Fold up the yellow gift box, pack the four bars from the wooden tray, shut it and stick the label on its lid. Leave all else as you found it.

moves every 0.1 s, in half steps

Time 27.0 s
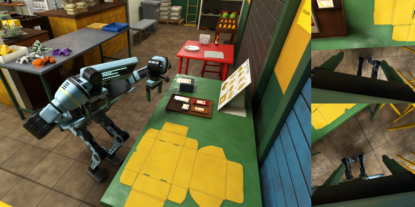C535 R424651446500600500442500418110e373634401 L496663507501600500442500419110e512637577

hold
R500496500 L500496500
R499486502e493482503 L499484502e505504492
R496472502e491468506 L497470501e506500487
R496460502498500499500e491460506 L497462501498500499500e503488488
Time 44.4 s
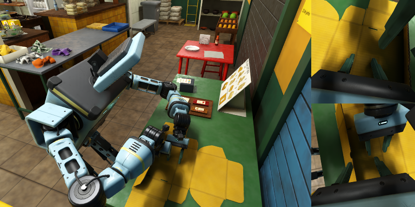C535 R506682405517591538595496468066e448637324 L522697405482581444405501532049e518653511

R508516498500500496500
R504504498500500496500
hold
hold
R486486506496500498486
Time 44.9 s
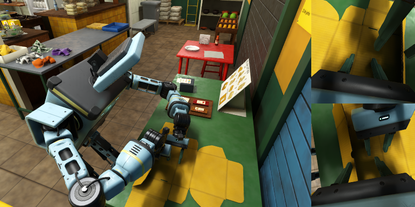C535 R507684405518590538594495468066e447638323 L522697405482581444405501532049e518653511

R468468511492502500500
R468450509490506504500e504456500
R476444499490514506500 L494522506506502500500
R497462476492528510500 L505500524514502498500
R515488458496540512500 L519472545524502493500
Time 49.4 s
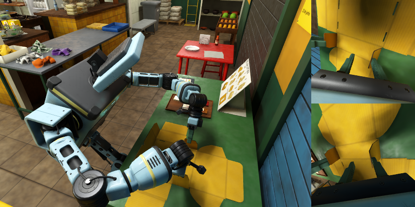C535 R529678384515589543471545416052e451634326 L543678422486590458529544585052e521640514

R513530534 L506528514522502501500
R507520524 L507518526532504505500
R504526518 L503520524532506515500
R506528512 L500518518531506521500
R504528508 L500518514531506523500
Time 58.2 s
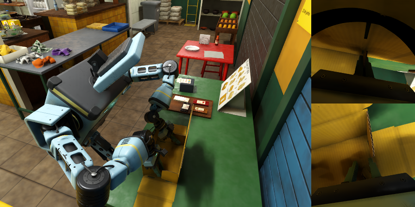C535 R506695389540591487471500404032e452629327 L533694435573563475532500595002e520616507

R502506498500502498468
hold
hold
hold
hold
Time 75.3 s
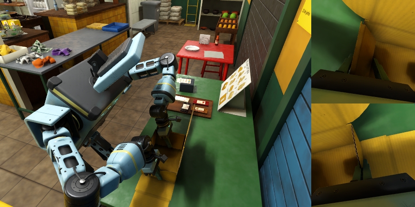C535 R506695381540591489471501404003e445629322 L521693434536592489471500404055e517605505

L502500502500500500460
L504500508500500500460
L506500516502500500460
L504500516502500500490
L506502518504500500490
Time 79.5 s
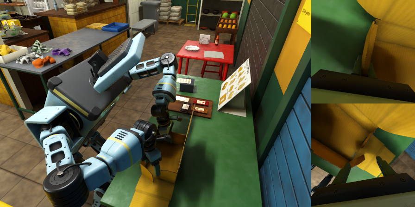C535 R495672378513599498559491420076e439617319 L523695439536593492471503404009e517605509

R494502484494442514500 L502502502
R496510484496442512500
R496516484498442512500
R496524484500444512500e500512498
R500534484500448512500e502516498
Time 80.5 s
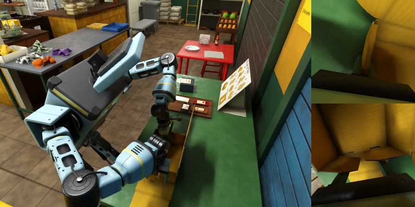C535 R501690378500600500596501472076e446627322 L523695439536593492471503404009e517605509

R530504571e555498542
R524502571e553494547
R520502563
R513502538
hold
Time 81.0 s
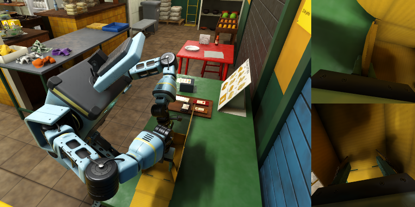C535 R506691393499600500596501472076e458627332 L523695439536593491471502404009e517605509

hold
hold
R502500508500500500532
R504500518
R507500520
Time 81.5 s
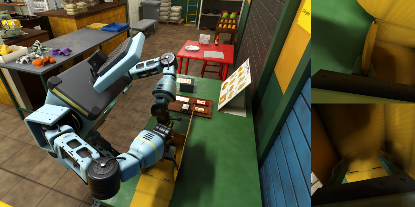C535 R506691396500600500596501472102e459627334 L523695439536593491471502404009e517605509

R506500516
R504500510
R502500506
hold
hold
hold
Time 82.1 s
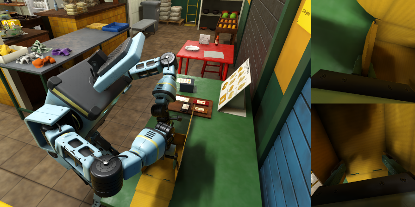C535 R507691398500600500596501472108e461627336 L523695439536593491471502404009e517605509

R491470478500500500490
R483440456500502500490
R476424439502510500460
R474426433506520500460e439466450 Le500498486
R474446437514534502460e431478448
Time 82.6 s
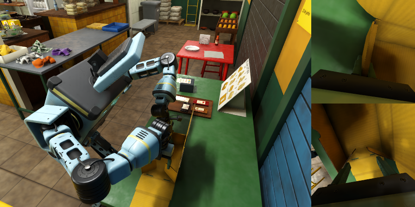C535 R502676385500600502594501465070e450620326 L523695439536593492471503404009e517605509

R474468441518548504460
R476478443520554503460
R481482447520556503460
R481486447520556503500
R480486445522554505500
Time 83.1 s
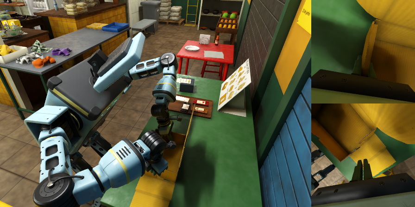C535 R497669370503598521565514426000e431622314 L523695439536593491471502404009e517606509

R480490441522554507500e429508474
R482494438522554509500e433508478
R482498436524552511500e435514482 L502500502504498498500
R482504434526550513500e440516484 L502494502500498498500
R484506430526548515500 L502486502494500500500
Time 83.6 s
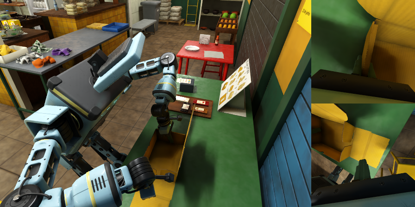C535 R492667352509591540519538410000e413625308 L523695439536593491472502404009e517605509

R484510430528548515500 L502480502488500502500
R484518432530548515500 L502478502484500504500
R488526440528544515500 L500478504482500504500
R495542470520528509500 L500478504482500504500
R502550506512512502500 L500482504486500504500
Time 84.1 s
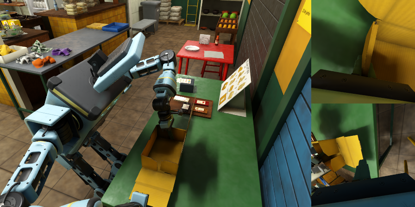C535 R489673336516580558479560423000e402631306 L523689440533592479471489405009e516605520

R511528538 L502488502492500502500
R517496554 L500496500
R515466546e520486501 L500502500
R511450530e514480502 L498504498500500500500
R509458524e512486502 L498508494504500500500
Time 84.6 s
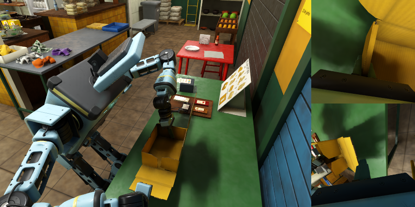C535 R492671347517579559478562424000e405629306 L523688441533592477472486405009e516605522

R507472522e508490500 L498514494510500498500
R509488528 L500516494512500496500e501494460
R511496536 L500514498512500496500e499490460
R513506540 L500514498512500496500e501496464
R513516544 L498516498512500496500
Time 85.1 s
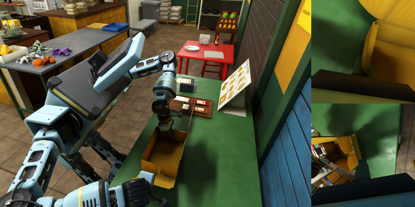C535 R495668355517579559478562424000e409628307 L523692440535593487472497404009e516604513

R513520544 L500512496510500496500
R511524540 L498512498508500498500
R509524532 L498508498506500500500
R509520524 L500506500506500498500
R504512514
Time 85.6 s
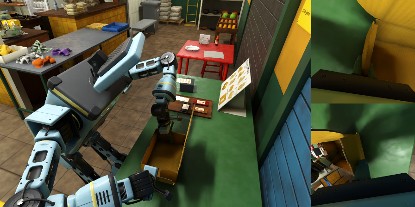C535 R497674365517579559478562424000e414629308 L523695439536593491471502404009e517605509

L502504500
hold
hold
R507518520516500496540 L500502502506498496500
R513536540528500491540
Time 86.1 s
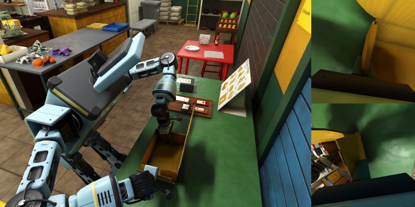C535 R498675367518576563479565427004e414631308 L523695439536593491471502404009e517605509

R515534552526500491540
R518518560518500494536
R520502559502500498500
R520490555488500504500e548480513
R516488556474498509500e563460518
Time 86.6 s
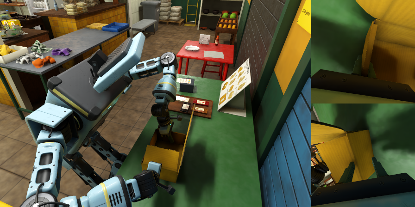C535 R503679381520569569480572434052e421634310 L523695440536593491472502404009e517605510

R511500544462498511500e569452524
R509510524454500513500e569446530
R506512510450502515500
R504514504450502513500
R502514500450502511500
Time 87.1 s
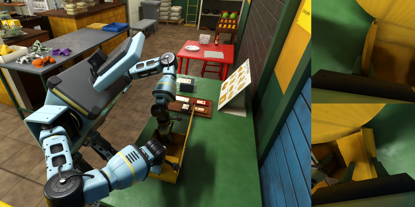C535 R504680388511592536474538411055e439621318 L523695439536593492472502404009e517605508

R502520500450502503500
R502528500450502495500e553458549
R504540498456504485500
R508548496461504475500 L502500500
R512556492473502469500
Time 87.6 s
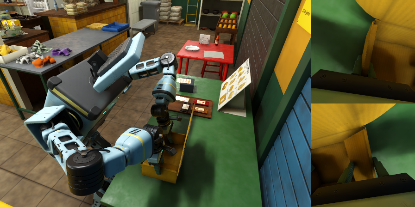C535 R505687388521598496472502404055e451612329 L523695439536593492472502404009e517605509

R514546494485500466500
R506528496493500478500
hold
hold
R502500500
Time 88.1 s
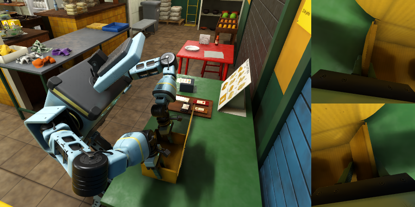C535 R506693387536593490472500404055e452614329 L523695439536593492472502404009e517605509

R502500498500500500490
R498500492500500500490
R496500484500500500490e490492494
R494500482498500502490e490490494
R493500480496502502490
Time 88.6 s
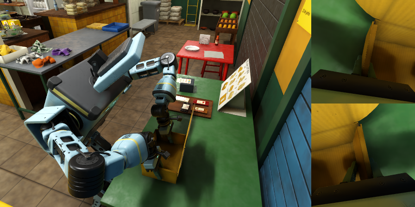C535 R506693384536593489472500404036e450613328 L523695439536593492472502404009e517605508

R496500484494502502490
R498500490494500502464
R500500494494500502500
hold
hold
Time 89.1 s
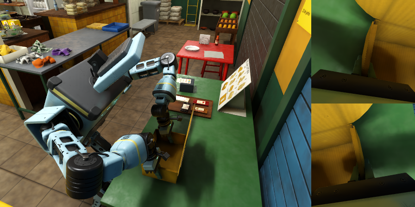C535 R505693382535593488472498404010e449613327 L523695439536593491472502404009e517605509

hold
R500506502494502502497
R500512502
R500520502
R500526502494500502507
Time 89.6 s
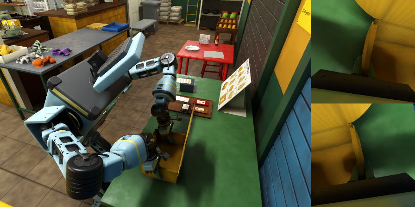C535 R505694382535593487472498404012e449614327 L523695439536593491472502404009e517605509

R500526502
R500518502494502500507
R500518502
hold
hold
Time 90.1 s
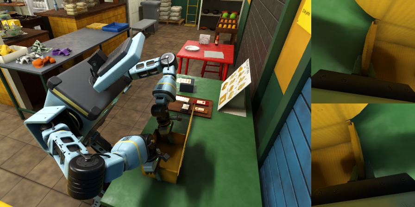C535 R505695382535593487472497404012e450615327 L523695439536593491472502404009e517605509

R502518502496502500528 L500510500508500496540
R502520502 L500520502508500496540
R502522502 L500524502506498496540
R502524502 L500522502504498498538
L500524500
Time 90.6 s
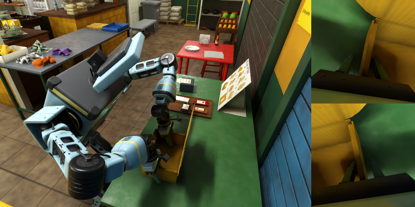C535 R505695382534593487473496404040e450615327 L523696440535593493472504404061e517606508

R500518502 L500516500
R494490504498502500500 L492486502502498498500
R488456508500502500500e488470500 L484446504500498500500e486460510
R482418508502502500500e476452495 L476404507498498502500e485460538
R476404507506500502500e462450489 L472386515496496506500e486470556
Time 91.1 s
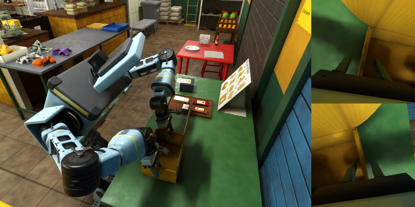C535 R501683383532594489472498404040e447609326 L518682441532594493472502404063e515601513

R478408497508488504500 L493402546498486512500e484482578
R480422485510476504500 L518430580500474516500e485502598
R483448472512464502500 L541460601500474514500e481518611
R487472462514454500500 L555482609502484510500
R489482454514448498500 L567494606502496506500e475548607
